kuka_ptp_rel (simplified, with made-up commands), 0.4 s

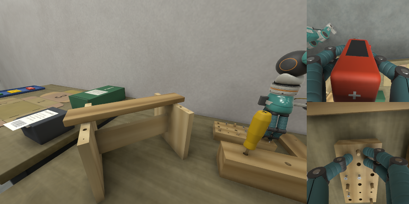R joints 78 66 -87 70 97 -67 -136, 529 -406 818, -1 -1 -100, -91 41 0, 18, tips 0 -18 145, 12 17 146, -12 17 147. L joints 100 142 -74 119 -65 106 59, 167 527 1134, -2 1 -100, 54 84 -1, 35, tips 0 25 144, 12 -27 146, -12 -27 146. Torso joints 477. Base. Head 0 22. Camera 201 0 1068, 93 0 -38, 0 -100 0

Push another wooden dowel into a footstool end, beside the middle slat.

R: PTP_REL {A1 -0.58, A2 0.35, A3 0.26, A4 0.32, A5 0.10, A6 0.93, A7 0.26}
R: GRIP(10.0)
R: SET_thumb({thumb_x 0.0, thumb_y 4.8, thumb_z -0.1})
R: SET_index({index_x 0.0, index_y -5.4, index_z 0.3})
R: SET_middle({middle_x 0.0, middle_y -5.2, middle_z 0.8})
L: PTP_REL {A1 0.00, A2 -0.02, A3 0.04, A4 0.03, A5 0.02, A6 0.02, A7 0.06}
L: GRIP(19.9)
